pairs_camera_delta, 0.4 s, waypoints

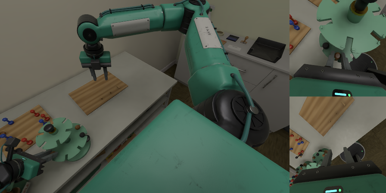R -206 -89 548, -11 63 77, 97 -9 21, 39. L -402 247 506, 16 9 98, 96 22 -17, 22. Base. Camera 676, 0 -63 -78

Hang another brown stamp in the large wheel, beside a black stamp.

R: position x=+0 y=+0 z=+0 | L: position x=-6 y=+0 z=+4 rotation rx=-0.1 ry=+0.9 rz=+1.1 grip=+15 | base forward=+0 left=+0 turn_left=+0.0
